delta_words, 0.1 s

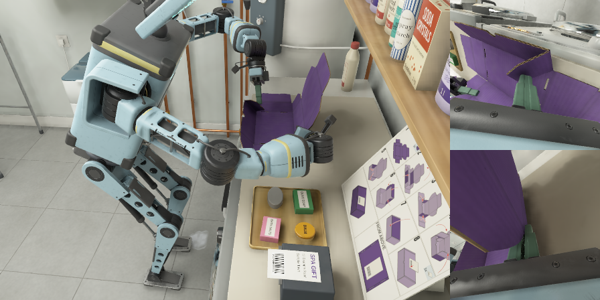R 253 711 1016, -4 36 93, 92 37 -10, 2. L 115 708 1229, 6 81 -59, 19 57 80, 0. Base. Camera 1631, -2 61 79, 100 3 0

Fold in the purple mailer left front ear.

R right 0 tipaway 0 close 2 L right 20 up 3 away 35 tipnear 1 tipleft 3 B500500500
